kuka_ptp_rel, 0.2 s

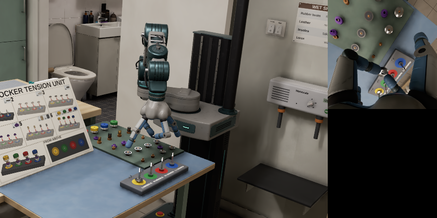R joints 64 -104 39 74 -3 68 -31, 488 156 98, -2 1 -100, 29 96 0, 17, tips 0 -17 127, 109 0 149, 0 18 127, -110 0 149. Torso joints 585. Base. Camera 1753 1059 722, -78 -54 -31, -59 80 9

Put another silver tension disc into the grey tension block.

PTP_REL {A1 -8.90, A2 8.93, A3 4.20, A4 -8.08, A5 -0.25, A6 3.72, A7 0.00}
GRIP(1.8)
